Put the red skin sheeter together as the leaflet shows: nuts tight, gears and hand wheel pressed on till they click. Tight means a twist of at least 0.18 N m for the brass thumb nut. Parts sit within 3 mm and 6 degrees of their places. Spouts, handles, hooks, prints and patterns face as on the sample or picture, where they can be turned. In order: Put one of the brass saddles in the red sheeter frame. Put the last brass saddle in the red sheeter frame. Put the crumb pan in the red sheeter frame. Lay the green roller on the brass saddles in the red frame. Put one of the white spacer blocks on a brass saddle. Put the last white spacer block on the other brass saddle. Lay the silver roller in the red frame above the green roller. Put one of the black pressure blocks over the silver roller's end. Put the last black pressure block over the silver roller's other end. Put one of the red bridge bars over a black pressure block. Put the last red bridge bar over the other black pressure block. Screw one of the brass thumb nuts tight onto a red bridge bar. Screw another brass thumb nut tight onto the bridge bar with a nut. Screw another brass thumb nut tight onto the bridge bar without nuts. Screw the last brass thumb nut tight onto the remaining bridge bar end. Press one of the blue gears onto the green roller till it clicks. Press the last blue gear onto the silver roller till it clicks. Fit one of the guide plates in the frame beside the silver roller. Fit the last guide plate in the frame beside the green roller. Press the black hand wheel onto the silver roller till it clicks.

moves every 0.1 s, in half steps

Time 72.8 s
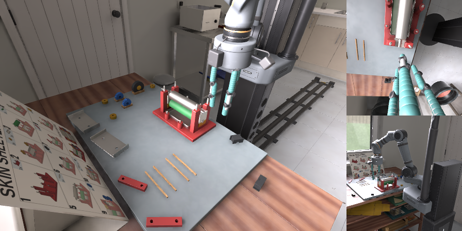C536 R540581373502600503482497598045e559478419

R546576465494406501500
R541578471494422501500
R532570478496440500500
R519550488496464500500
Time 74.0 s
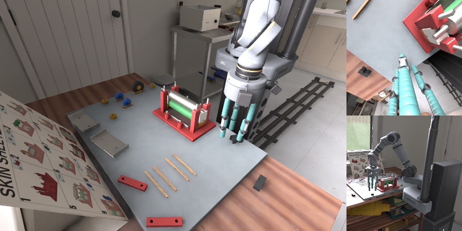C536 R548601367500600501431500572045e560484406

R500528500
R500524500
R500514500498500500472
R500508500
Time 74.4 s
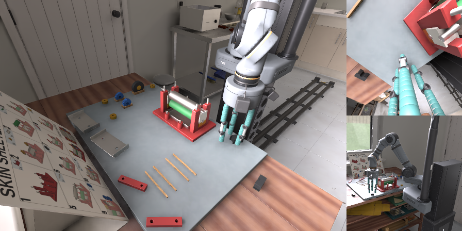C536 R548605367500600500431500572041e559486403

hold
R498502500
hold
hold
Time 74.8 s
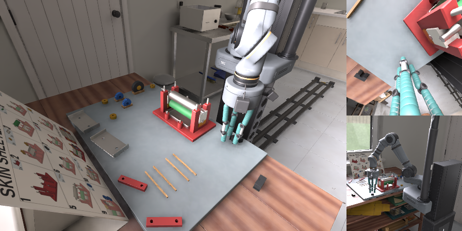C536 R548605367500600500431500572028e559486403

hold
R500492500
R498480502
R494458503500498500500
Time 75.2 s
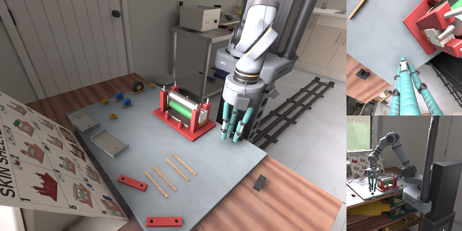C536 R548602367500600500431500572027e559485404

R489438505500494500500
R473426509500486500500
R455422515500478500500
R442422521502472500500
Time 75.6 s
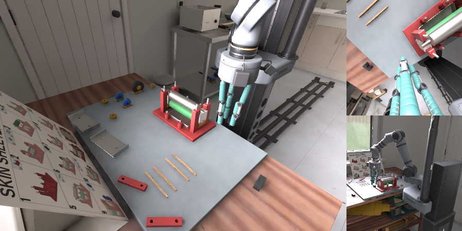C536 R541586370500600499422501563027e558479415

R434424524502468500500
R430432524502464500500
R428444524502464500500
R434466522500468500500
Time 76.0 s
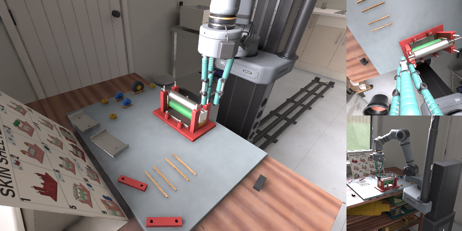C536 R526572375501600500409501541027e552477423

R446490518500472500500
R465514512500482500500
R480528504500492500500
R492530501
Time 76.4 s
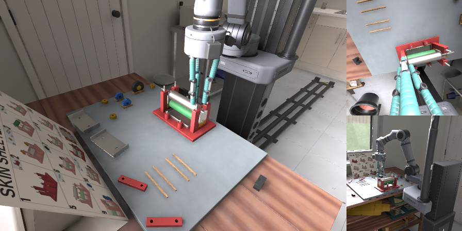C536 R519576377501600500405501530027e546478424

R498524500500498502500
hold
R502502502500500500500
R500500500
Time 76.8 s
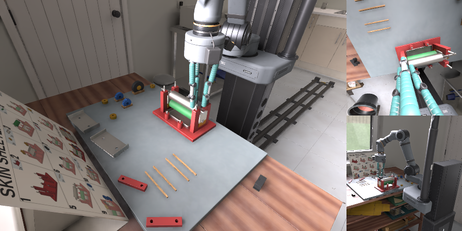C536 R519578377501600500404501530027e546478423

hold
hold
R502504500
R502510500500498500500
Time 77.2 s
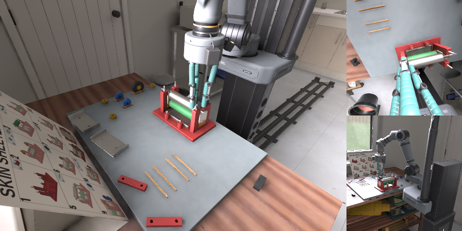C536 R519579377501600500404501530027e546479423

R500512500
R500510500
R500508500
R500508500
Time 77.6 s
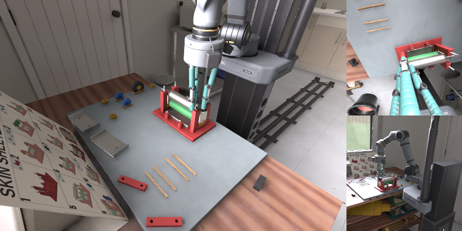C536 R519580377501600500404501529027e545479422

hold
hold
hold
hold
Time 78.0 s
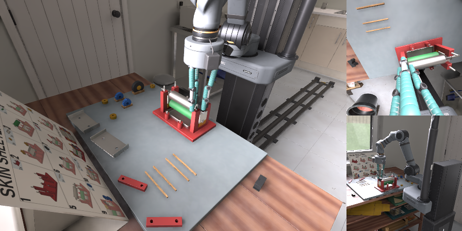C536 R519581377501600500404501529027e545479422

hold
R500504500
R500508500
R500510500
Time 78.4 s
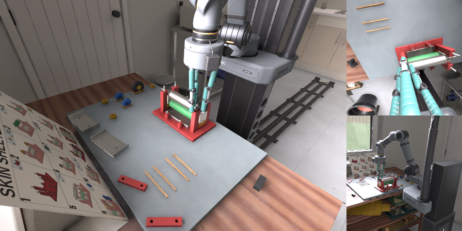C536 R519582377501600500404501529027e545479422

R500510500
hold
hold
hold
R500500500500500500510
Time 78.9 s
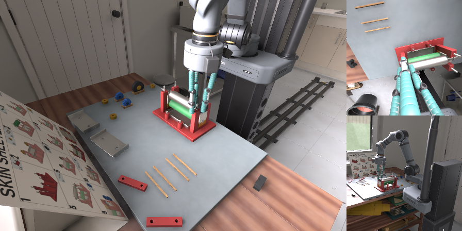C536 R519583377501600500404501529027e545480421

R500500500500500500508
hold
hold
hold
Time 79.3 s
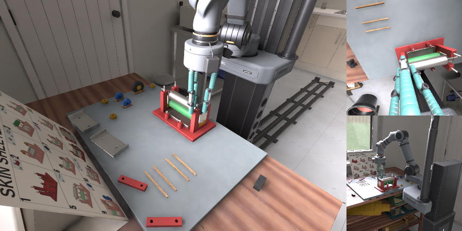C536 R519583377501600500404501529035e545480421

hold
R500492500
R500480498
R504464496500496500500
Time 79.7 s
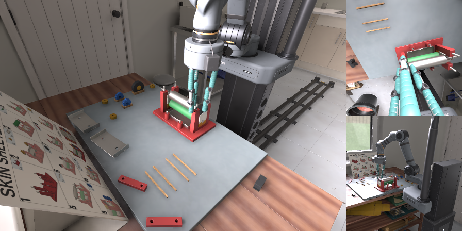C536 R519581377501600500404501529036e545479422

R509456489500490500524
R523466473502476502500
R539484455504460504500
R553498438507444505500
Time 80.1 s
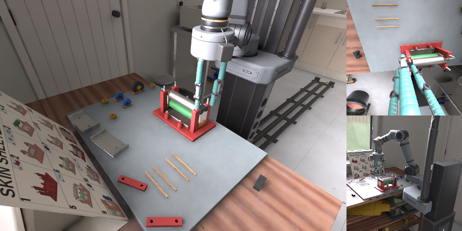C536 R524574371499600501401499511046e548479420

R564506428506434503500
R566518426508432503500
R564530426508432503500
R562544429506434501500
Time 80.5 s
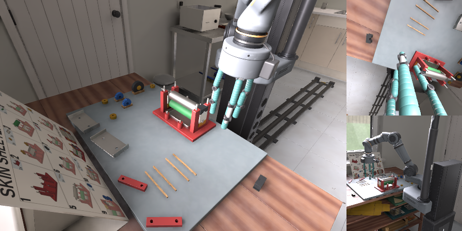C536 R538578355495600506408498461060e555486405

R559554433506438501500
R557558435506440501500
R559558433508440499500
R557558433508440499500
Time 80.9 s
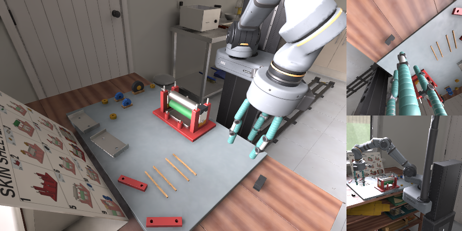C536 R551590341491599510435502424060e563498389

R555560435508442499500
R550556440508446499500
R544548447506454499500
R530532464504468500500
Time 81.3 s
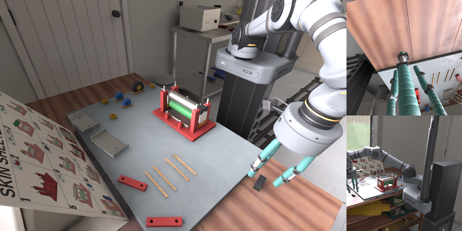C536 R562602328488598513471509405060e572516376

R514516482502484500500
R501506492498494500500
hold
hold
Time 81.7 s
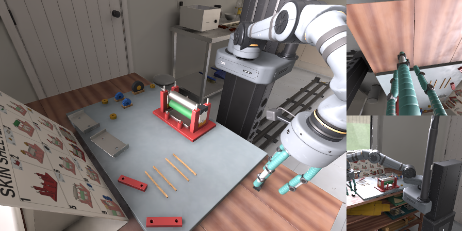C536 R564604326487598513478510403060e574520374

R500502500500502498500
R500508500
R498520500
R500528500
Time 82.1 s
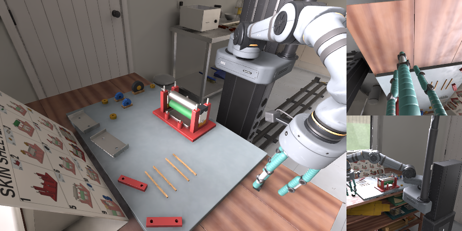C536 R564606326488598513478510403060e574521374

R502524500
R502514500498500500472
R500506500
hold
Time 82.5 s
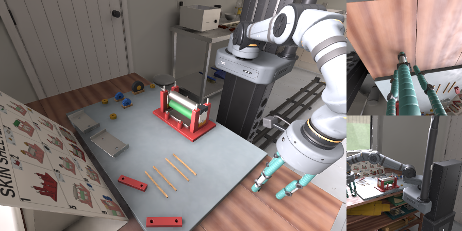C536 R564610326487598512478509403056e574521374

hold
hold
hold
hold
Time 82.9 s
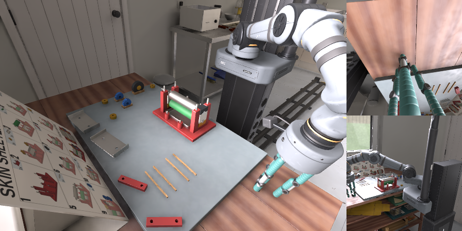C536 R564610326488598512478509403044e574521374

hold
hold
R500490500
R500478500
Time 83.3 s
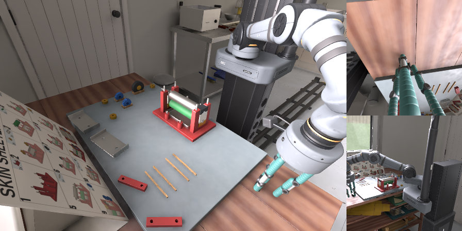C536 R564609326488599512478509403044e574521374

R500462500500504498500
R500450502498510498500
R498460504496526498500
R495478507496544496500
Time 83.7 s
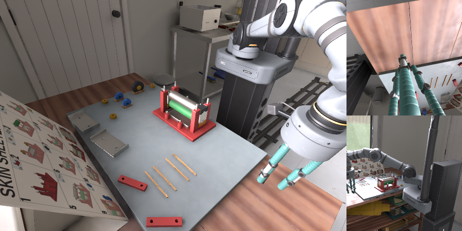C536 R564601326490599511468507405044e573516376

R493492507493560495500
R493498509493568493500
R495500511493572493500
R495500509495574491500
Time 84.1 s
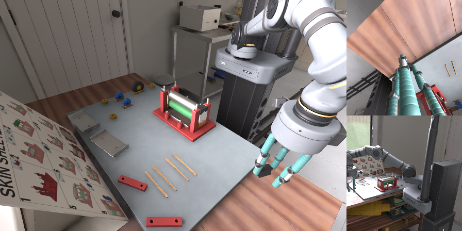C536 R563600328499600509427505431044e568512379

R493500509497574490500
R493500509499572490500
R493500511501572490500
R493500511503574490500
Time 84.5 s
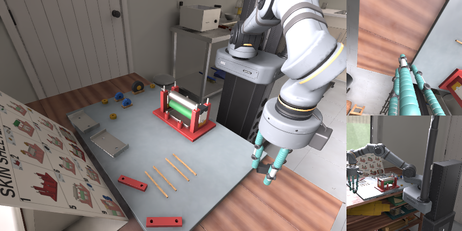C536 R561600330510599505403511480044e562508382

R493500509507574489500
R495500509509572489500
R495500509509572489500
R493498511511572487500
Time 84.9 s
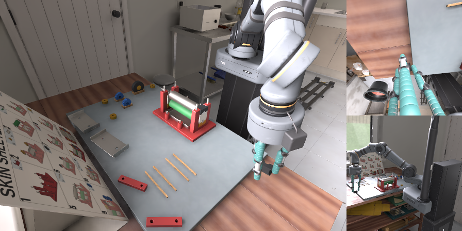C536 R560600332520598503408518535044e557506384

R493498511513572487500
R493500509515572486500
R495500509517570486500
R495500509519570486500
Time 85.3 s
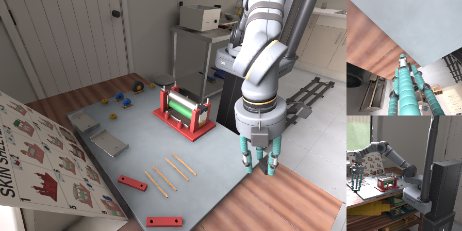C536 R559600334531595499442519579044e552504386

R493498509520568484500
R493500511520568484500
R493500511524568483500
R495498509526568483500
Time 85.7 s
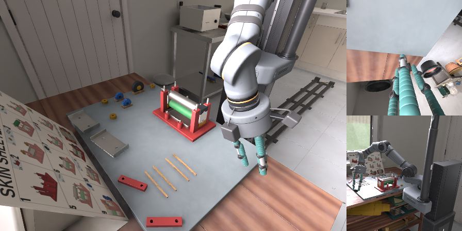C536 R557599336541591496492508599044e548504388

R493498509528566483500
R493500511528564483500
R493500509530564482500
R493500509532564480500
